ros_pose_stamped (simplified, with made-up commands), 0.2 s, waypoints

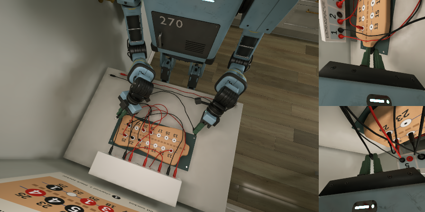R 452 -198 109, 56 -48 -68, 59 80 -8, 10. L 413 178 105, 65 -31 -69, -69 14 -71, 11. Base. Camera 580 85 836, -30 -14 -94, -31 95 -5
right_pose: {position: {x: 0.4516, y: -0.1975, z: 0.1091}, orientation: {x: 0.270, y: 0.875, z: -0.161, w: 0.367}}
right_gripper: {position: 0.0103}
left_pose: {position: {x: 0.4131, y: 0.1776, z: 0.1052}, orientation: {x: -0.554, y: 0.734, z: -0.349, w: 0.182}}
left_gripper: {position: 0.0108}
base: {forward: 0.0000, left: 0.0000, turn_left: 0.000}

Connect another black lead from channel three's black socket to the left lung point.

right_pose: {position: {x: 0.4902, y: -0.1475, z: 0.1252}, orientation: {x: 0.183, y: 0.901, z: -0.117, w: 0.376}}
right_gripper: {position: 0.0000}
left_pose: {position: {x: 0.4340, y: 0.1534, z: 0.1208}, orientation: {x: -0.596, y: 0.689, z: -0.405, w: 0.076}}
left_gripper: {position: 0.0005}
base: {forward: 0.0001, left: 0.0000, turn_left: 0.000}
